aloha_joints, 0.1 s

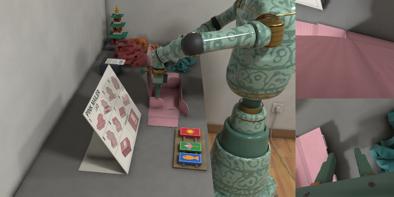R joints 38 49 -61 106 56 -82 82, 466 -267 833, 39 -3 -92, -6 -100 0, 39. L joints 92 23 -118 84 108 -71 84, 493 134 879, 1 1 -100, 4 -100 -1, 0. Torso joints 380. Base. Camera 395 1504 1659, 9 -86 -50, -99 -12 2
[1.601, 0.401, -2.062, 1.467, 1.893, -1.240, 1.468, 0.00, 0.661, 0.862, -1.067, 1.848, 0.974, -1.430, 1.426, 0.36, 0.380, 0.000, 0.000, 0.000]

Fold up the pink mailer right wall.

[1.584, 0.393, -2.062, 1.443, 1.903, -1.240, 1.449, 0.00, 0.695, 0.863, -1.052, 1.909, 1.037, -1.517, 1.473, 0.36, 0.380, 0.000, 0.000, 0.000]
